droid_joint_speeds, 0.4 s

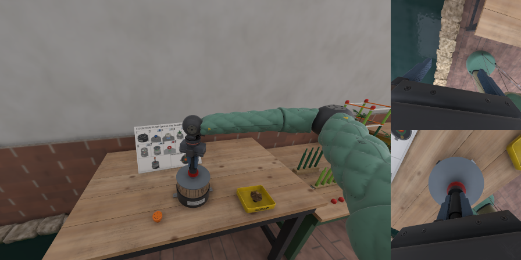R joints 98 44 -99 118 -87 84 106, 663 -120 198, 0 0 -100, -53 -85 0, 21. L joints 114 106 -88 134 103 -112 30, 387 578 342, 0 0 -100, 0 -100 0, 110. Torso joints 631. Base. Camera 148 -17 641, 88 -19 -44, -21 -98 0

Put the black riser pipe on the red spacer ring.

[0.04, -0.01, -0.04, 0.00, 0.02, -0.02, 1.56, 1.00, 0.00, 0.00, 0.00, 0.00, 0.00, 0.00, 0.00, 0.00, -0.001, 0.000, 0.000, 0.000]
